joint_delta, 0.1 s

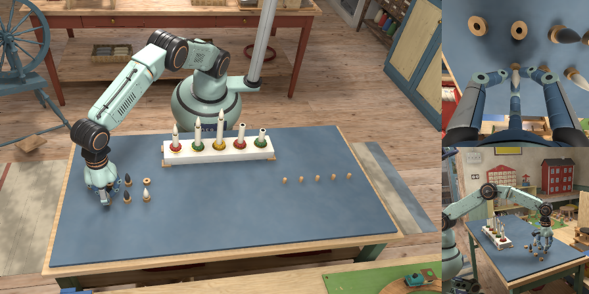R joints 39 45 60 8 67 -105, 486 -395 47, 0 0 -100, 44 90 0, 13, tips 0 -14 146, 13 7 146, -13 7 146. Torso joints 162. Base. Camera 1191 -202 913, -71 16 -69, 16 99 6

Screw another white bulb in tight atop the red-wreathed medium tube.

R500499501500500500487t500509496i489494494m511494494 B500500500
